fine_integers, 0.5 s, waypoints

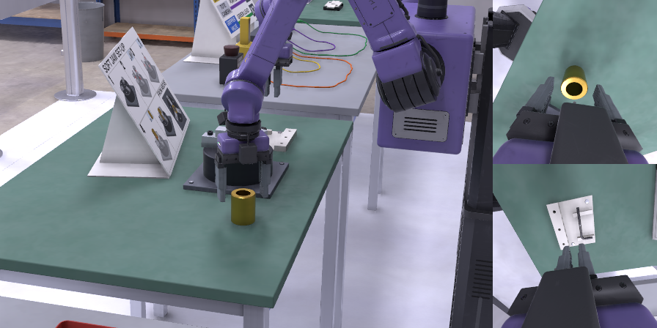R 443 -217 131, 0 0 -100, 100 1 0, 17. L 377 288 63, 0 0 -100, 86 51 0, 78. Base. Camera -28 1742 708, 25 -90 -36, -96 -27 1
44265,-21711,13071,22053,22355,-30,1669,37723,28816,6339,15517,27311,31,7781,0,0,0

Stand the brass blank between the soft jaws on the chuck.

44221,-21769,13042,22055,22356,-32,1669,37727,28810,6308,15497,27288,32,3957,13,2,-3
